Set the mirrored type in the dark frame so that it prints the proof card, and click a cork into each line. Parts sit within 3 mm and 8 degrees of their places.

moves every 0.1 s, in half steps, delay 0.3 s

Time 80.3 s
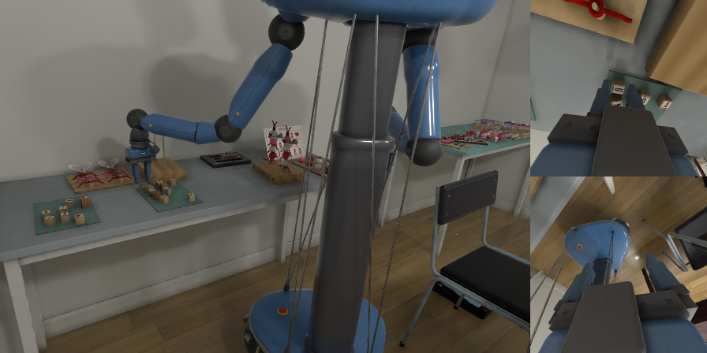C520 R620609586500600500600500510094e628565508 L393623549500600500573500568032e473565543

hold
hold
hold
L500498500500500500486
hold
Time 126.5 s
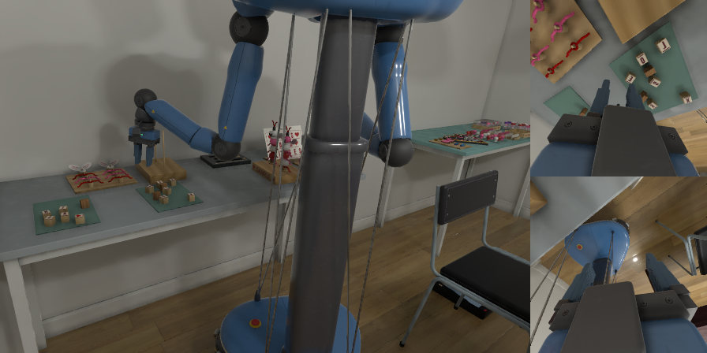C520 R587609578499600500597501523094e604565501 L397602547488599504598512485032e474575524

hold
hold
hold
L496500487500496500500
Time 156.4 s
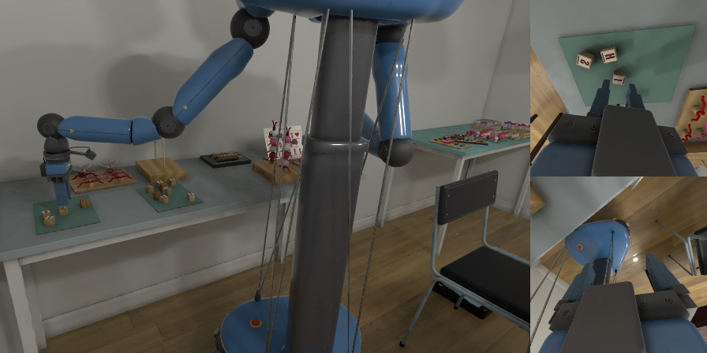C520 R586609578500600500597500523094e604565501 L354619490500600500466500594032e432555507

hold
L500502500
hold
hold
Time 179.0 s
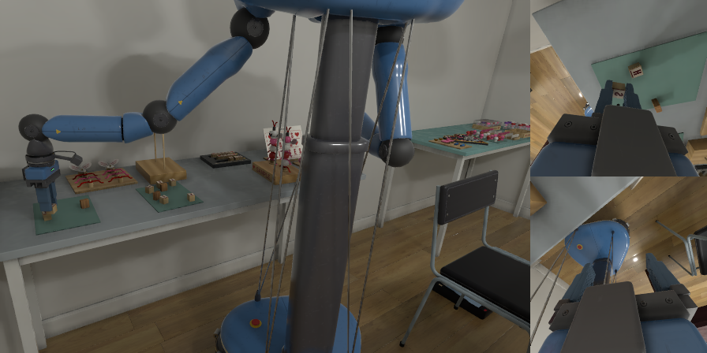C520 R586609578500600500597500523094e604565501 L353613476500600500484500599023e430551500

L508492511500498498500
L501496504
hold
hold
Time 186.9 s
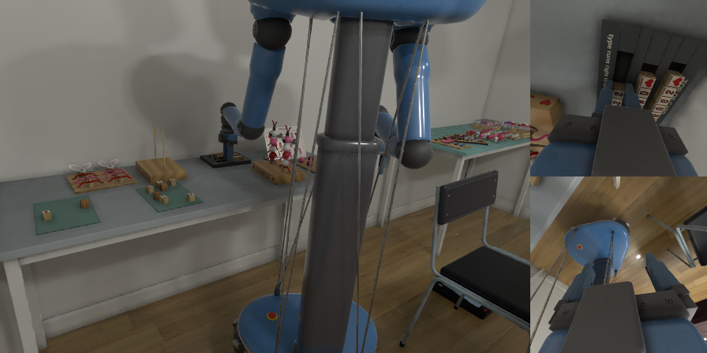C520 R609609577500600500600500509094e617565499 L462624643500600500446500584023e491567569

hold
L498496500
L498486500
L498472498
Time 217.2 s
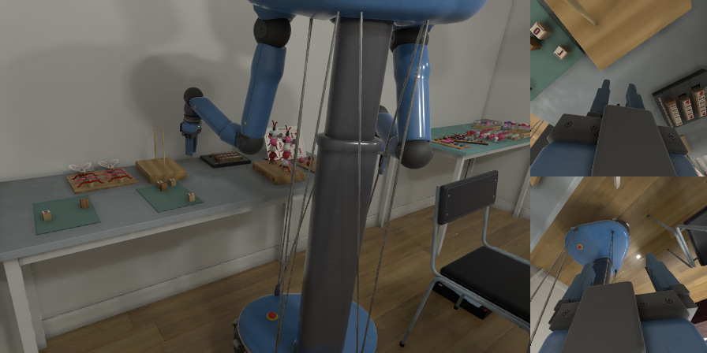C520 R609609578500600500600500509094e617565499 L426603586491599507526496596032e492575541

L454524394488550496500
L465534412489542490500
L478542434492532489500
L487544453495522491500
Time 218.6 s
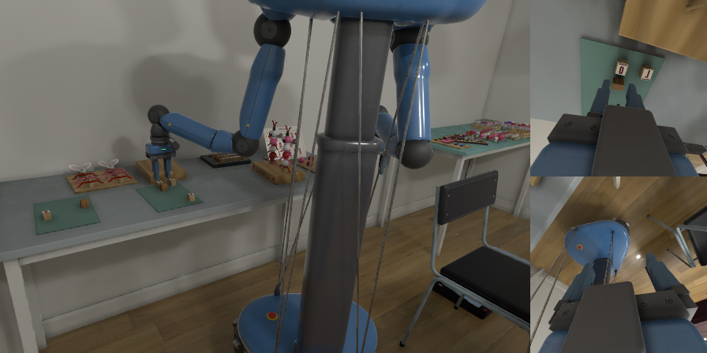C520 R609609577500600500600500509094e617565499 L411617549500600500577500564032e488575536

L502532500500496500500
L500536500
L500530500
L500516500
L500504500
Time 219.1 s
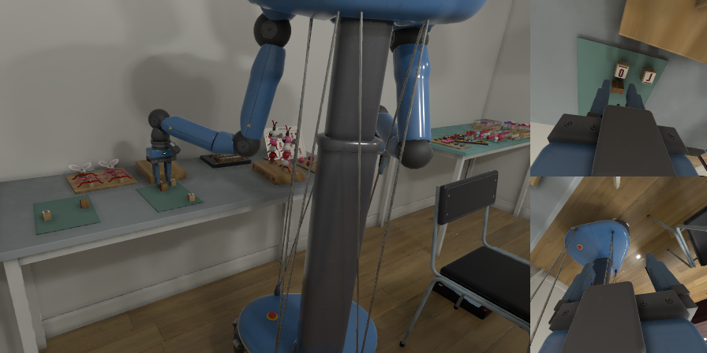C520 R609609578500600500600500509094e617565499 L411622549500600500576500565032e489575535

hold
hold
L500500500500500500482
hold
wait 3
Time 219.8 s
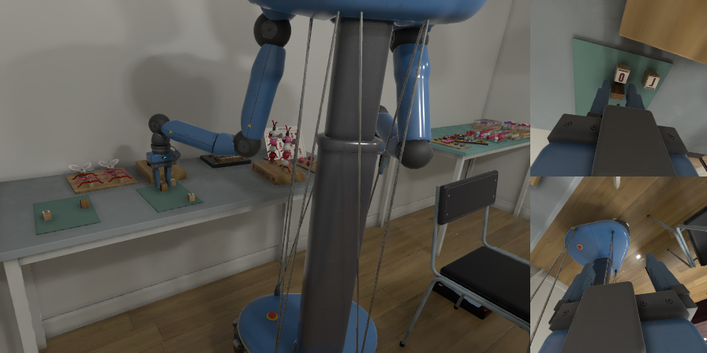C520 R609609578500600500600500509094e617565499 L411624549500600500576500565032e490575535

hold
L500492500
L500478500
L503460507500496500500
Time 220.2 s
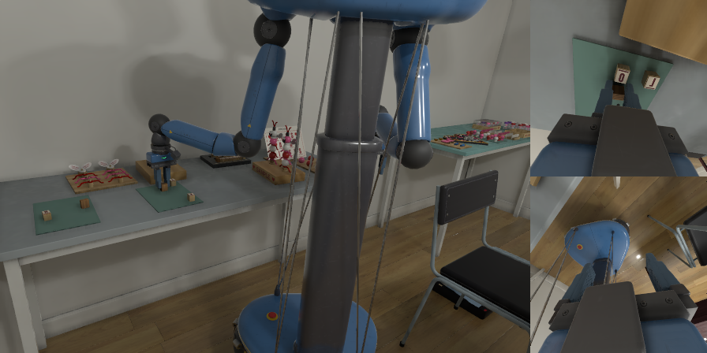C520 R609609578500600500600500509094e617565499 L411624549500600500576500565023e490575535

L507444519500490502500
L513440545501480504500
L523446574503468507500
L531456600505460507500
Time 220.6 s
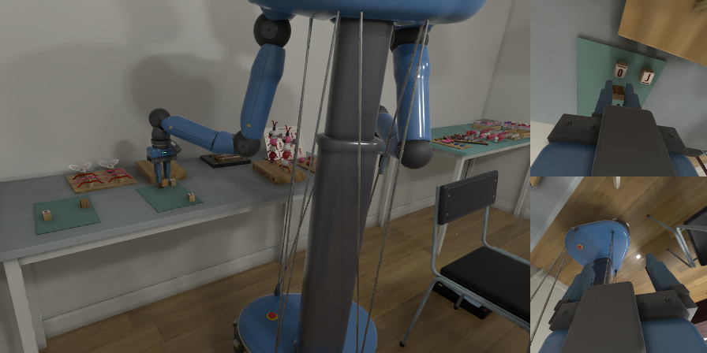C520 R609609577500600500600500509094e617565499 L412616551499600500573501568023e489575536

L536466617509452507500
L539476626512448504500
L543486626510446500500
L543494626507446495500
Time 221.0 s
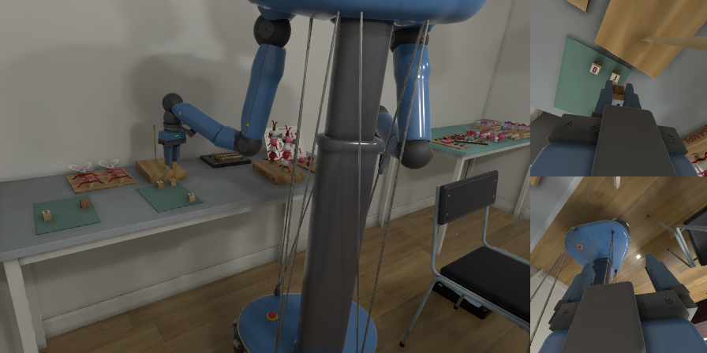C520 R609609578500600500600500509094e617565499 L418606572493600503549501587023e491575539

L543496628507446493500
L544494630505446493500
L546494631501446492500
L548500623500446490500
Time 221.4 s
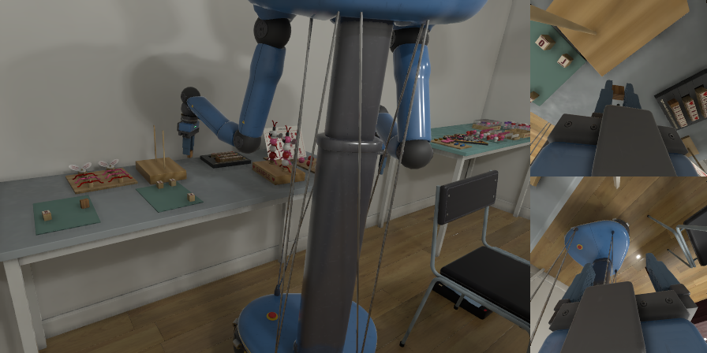C520 R609609577500600500600500509094e617565499 L428604600493600505510496599023e488573548

L547508611497448491500
L541516598495454493500
L534524582497462495500
L524532565498472498500
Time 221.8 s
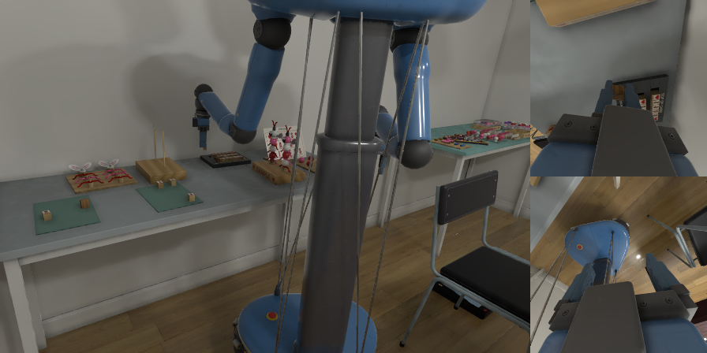C520 R609609578500600500600500509094e617565499 L438604628498600502469497595023e484568564

L517540549500480498500
L509538532502486498500
L504530515502494500500
L501518504
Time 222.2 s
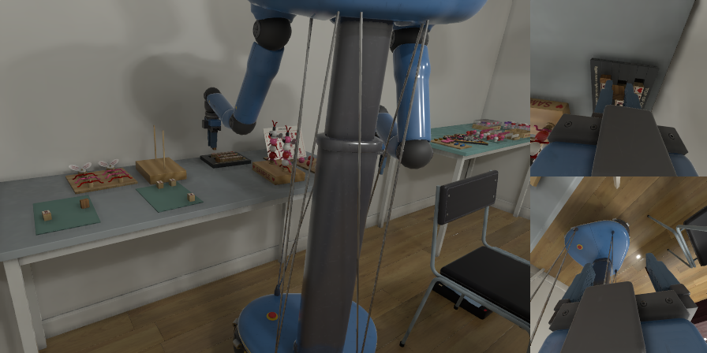C520 R609609578500600500600500509094e617565499 L444611643500600499448501586023e482563574

L500508500500500500500
hold
hold
hold
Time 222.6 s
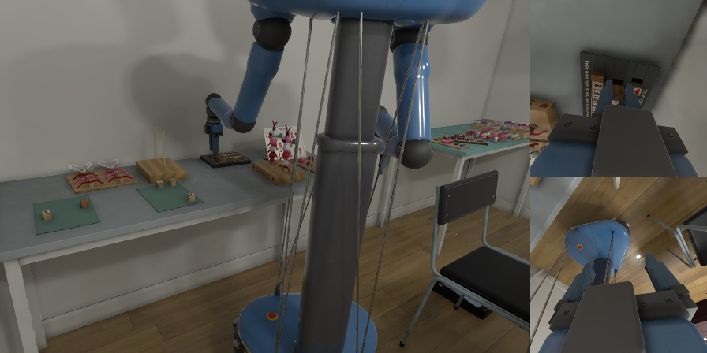C520 R609609577500600500600500509094e617565499 L445615645500600500446500584023e483563575

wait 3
L500510500
L500522502
L502522502
L504518503
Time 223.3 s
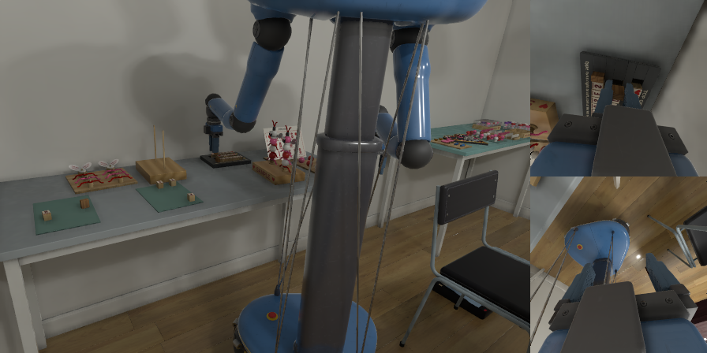C520 R609609578500600500600500509094e617565499 L445616645500600500446500584023e482563575

L502516500
L500516498
L500514500
L500512500
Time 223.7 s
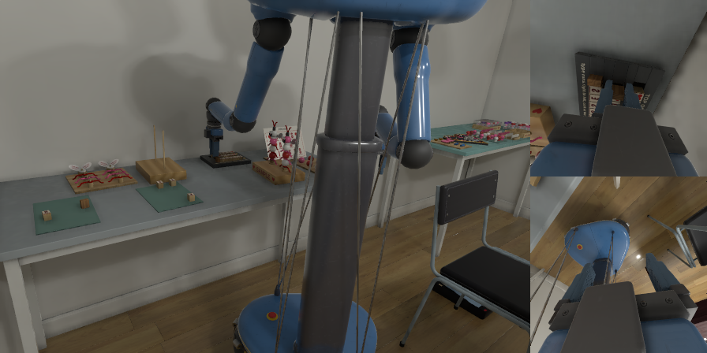C520 R609609578500600500600500509094e617565499 L445621645500600500446500584023e483563575

hold
hold
hold
L500506500
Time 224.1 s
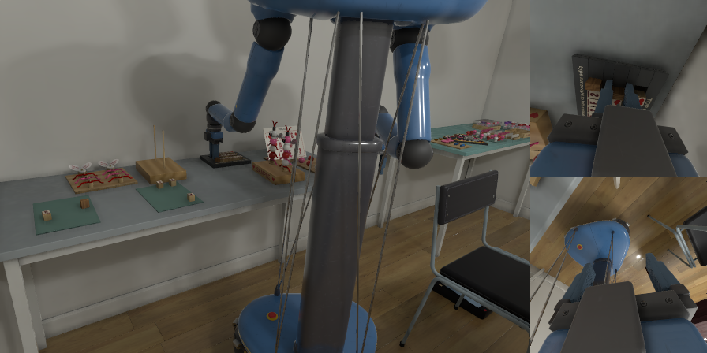C520 R609609577500600500600500509094e617565499 L445623645500600500446500584023e483563575

L500510500
L500512500
L500516500
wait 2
L500510500
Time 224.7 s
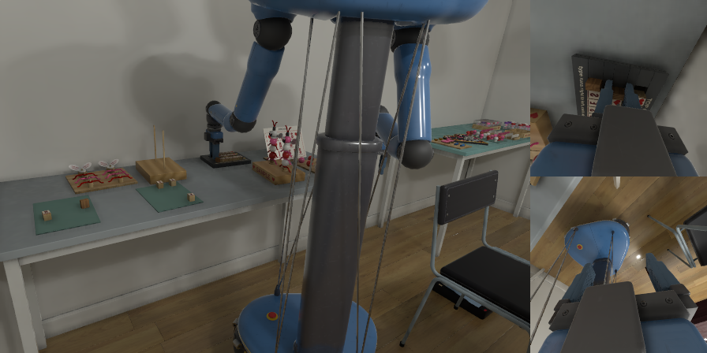C520 R610609577500600500600500509094e617565499 L445623645500600500446500584023e482562575

L500504500
L500500500
L500498500
L500496500
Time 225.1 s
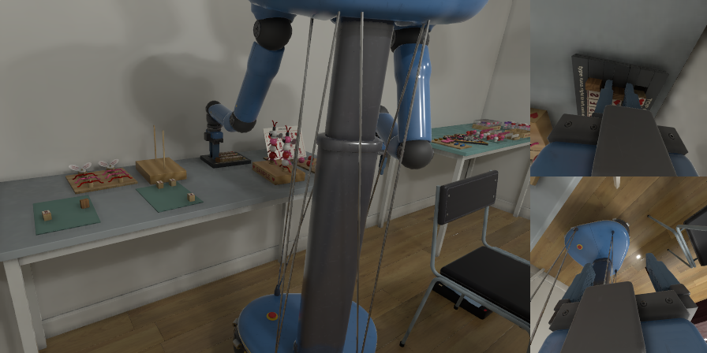C520 R609609577500600500600500509094e617565499 L445623645500600500446500584023e483563575

hold
hold
hold
L500500500500500500510
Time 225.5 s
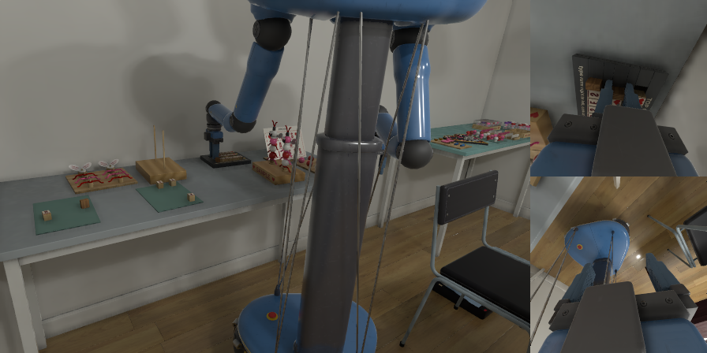C520 R609609578500600500600500509094e617565499 L445623645500600500446500584023e483563575

L500500500500500500507
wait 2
L500498500
L500492500
L500484500
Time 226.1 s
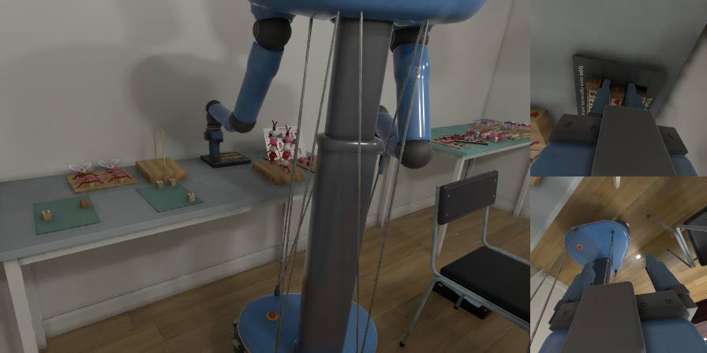C520 R609609578500600500600500509094e617565499 L445623645500600500446500584030e483563575

L502482500
L506484503
L507492505
L505496505
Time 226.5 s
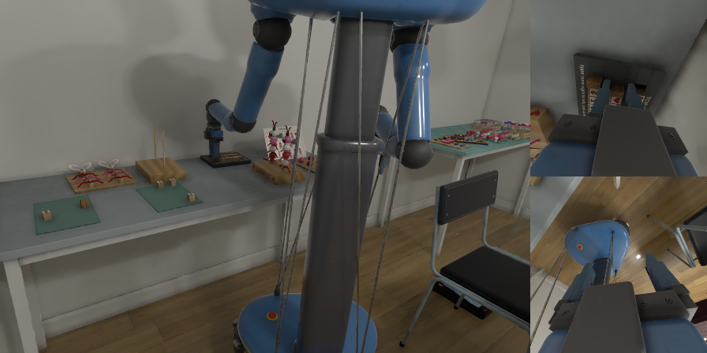C520 R609609578500600500600500509094e617565499 L445620645500600500446500584030e483563575

L504498503
hold
hold
hold
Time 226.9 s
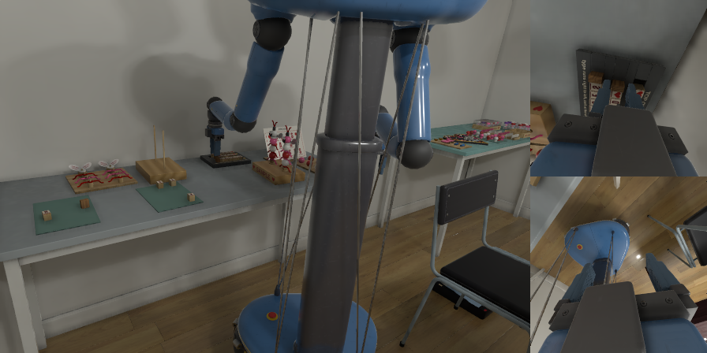C520 R609609578500600500600500509094e617565499 L446619646500600500446500584030e483562575

L500500500500500500470
hold
hold
hold
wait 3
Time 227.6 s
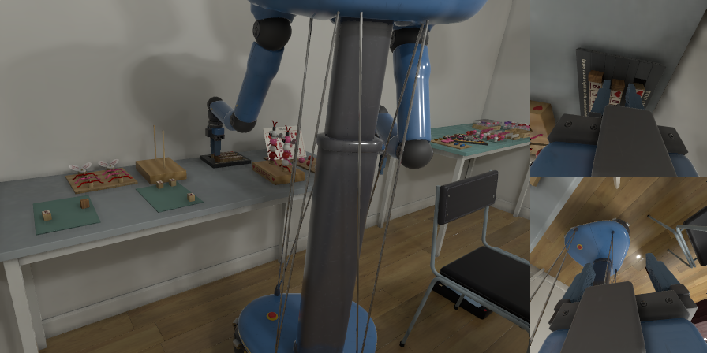C520 R609609578500600500600500509094e617565499 L446619646500600500446500584017e483562575

hold
L500502500
L500506500
L500506500
L500506498
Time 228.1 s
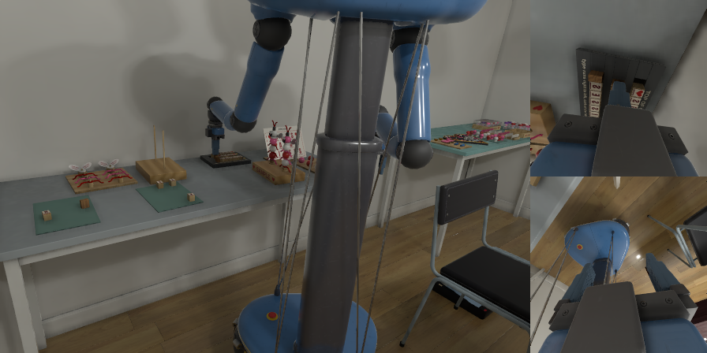C520 R609609578500600500600500509094e617565499 L446619646500600500446500584000e483562575

hold
hold
hold
L500512498
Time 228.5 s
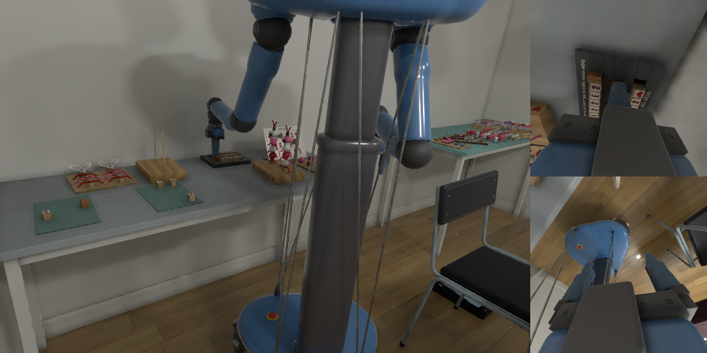C520 R609609577500600500600500509094e617565499 L446620646500600500446500584000e483562575

L500518498
L500524498
L500532498
L500534498
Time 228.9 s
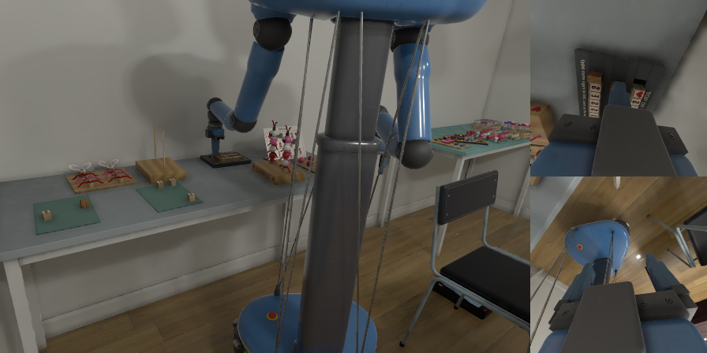C520 R610609577500600500600500509094e617565499 L446620646500600500446500584000e483562575

L500536498
hold
hold
L500518498498500500532
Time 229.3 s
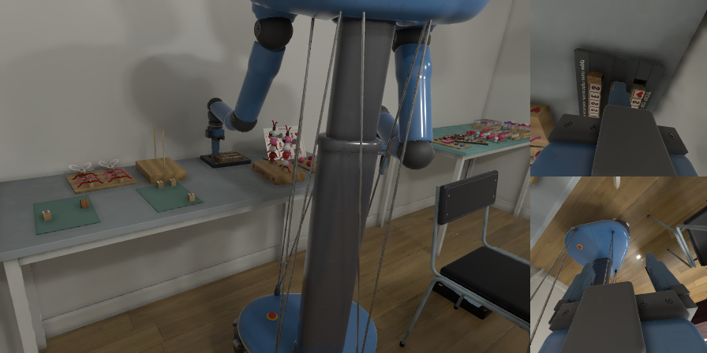C520 R610609577500600501600500509094e617565499 L446620646500600501446499584000e483562576

L500502498
L500486498
L501470496
L497450481500504500500
L490440460500508500500
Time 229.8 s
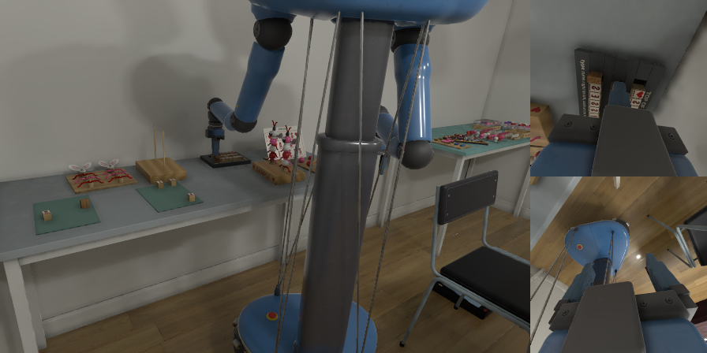C520 R609609578500600500600500509094e617565499 L446620646500600500446500584007e483563575

L479444430502516500500
L465454403504524503500
L449466389507528507500
L438474381509532509500
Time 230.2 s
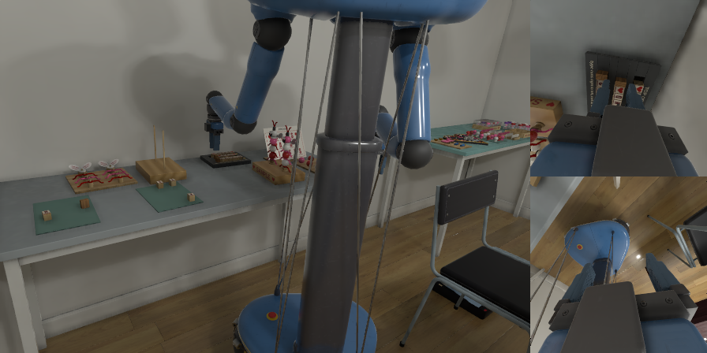C520 R610609577500600500600500509094e617565499 L445609640499600501450499587032e484566569

L434478376506534513500
L432480376504532515500
L430486376500532514500
L430490378494532511500
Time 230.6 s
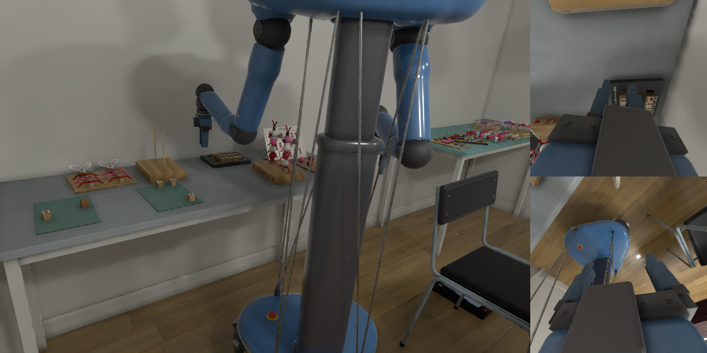C520 R609609578500600500600500509094e617565499 L433601615494600507471491595032e486572553

L430494376493532509500
L431496374491532509500
L429498373487532506500
L428502375488532502500
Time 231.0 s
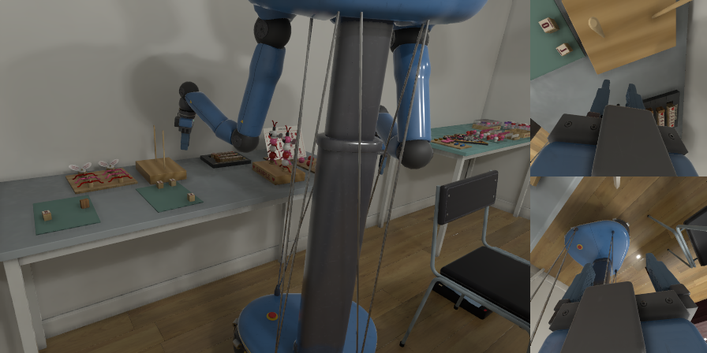C520 R609609577500600500600500509094e617565499 L418598588487599509496490599032e487574543

L426504375488532500500
L424506377488532496500
L424506379489532490500
L424508381490532488500
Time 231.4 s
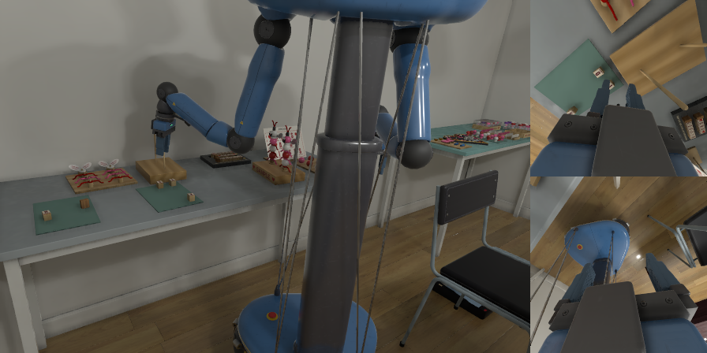C520 R609609577500600500600500509094e617565499 L403598560486599505521498598032e480572538

L423512383494532487500
L423516387496530487500
L423520395497528491500
L426526403498526498500
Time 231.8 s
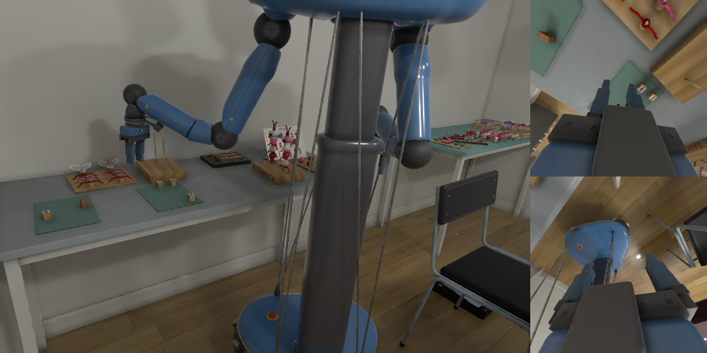C520 R609609578500600500600500509094e617565499 L386600534494600501544502590032e463566532

L438534417500524500500
L452540432500520502500
L466542448498514502500
L477542464498510502500
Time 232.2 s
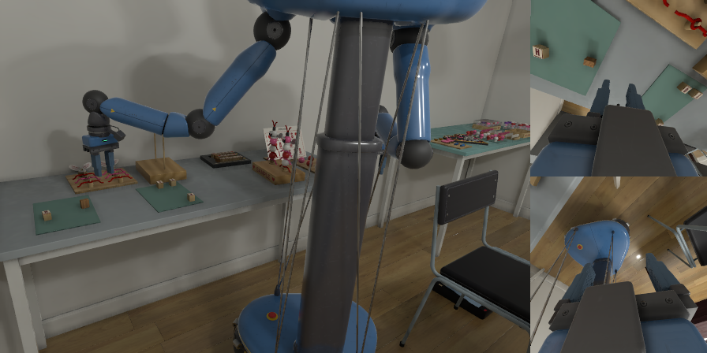C520 R609609577500600500600500509094e617565499 L370605511501600501562499579032e447554523

L487534482
L495524493
L498512498
hold
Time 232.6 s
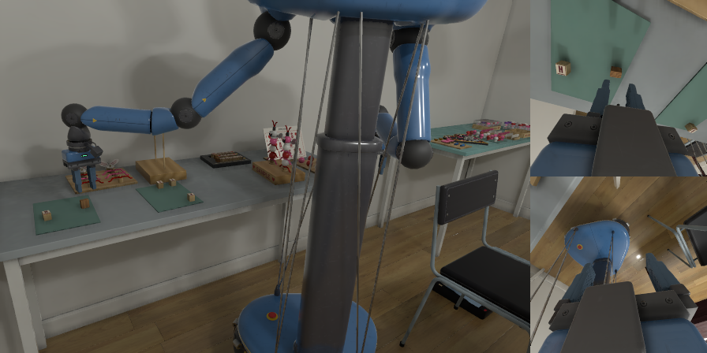C520 R609609577500600500600500509094e617565499 L364614501501600500569500572032e441548518

hold
hold
hold
hold
hold
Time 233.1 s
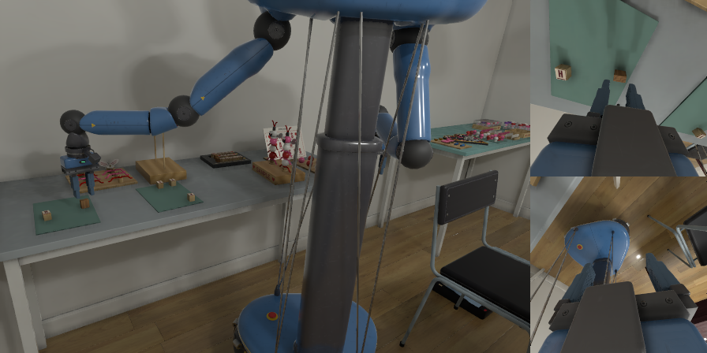C520 R609609577500600500600500509094e617565499 L363617501500600500569500572032e441548518

L500516502500502500500
L500532502500504500500
L500534502
L500530500
L500518500
hold
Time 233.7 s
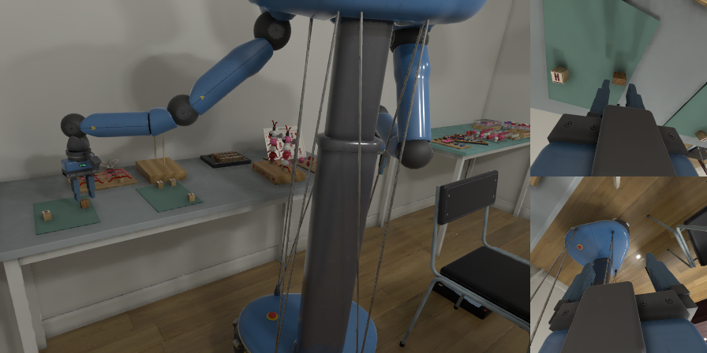C520 R609609577500600500600500509094e617565499 L363621501500600500571500571032e439546518

hold
L502498500500500500482
hold
hold
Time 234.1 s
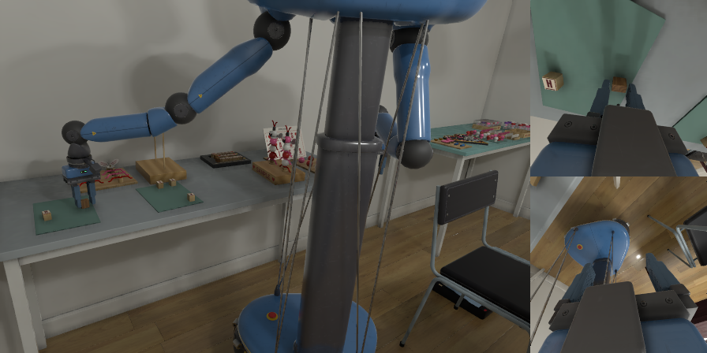C520 R609609577500600500600500509094e617565499 L363625501500600500571500571032e439545518

hold
hold
hold
L500498500
